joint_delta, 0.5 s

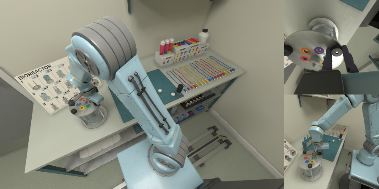R joints -36 26 -9 111 -8 50 69, 459 229 188, 0 0 -100, -85 -53 0, 24. Torso joints 529. Base. Camera 8 151 711, 56 -28 -78, -45 -89 0

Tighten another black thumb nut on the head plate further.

R451503424503550506780476 B500500500
